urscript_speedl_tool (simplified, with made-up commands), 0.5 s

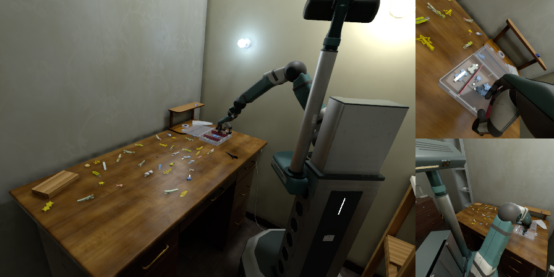R 153 550 1322, 18 98 -4, -79 17 59, 15, tips 17 26 107, 17 69 108, 6 44 74. Base. Camera 1342, 3 41 91, 100 -8 0

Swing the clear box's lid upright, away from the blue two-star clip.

speedl(in_tool([0.002, -0.021, 0.000, 0.04, -0.06, -0.11]), a=5)
rq_move(214)
set_thumb([0.000, 0.000, 0.000])
set_index([0.000, 0.000, 0.000])
set_middle([0.000, 0.000, 0.000])
set_base([0.000, 0.000, 0.000])
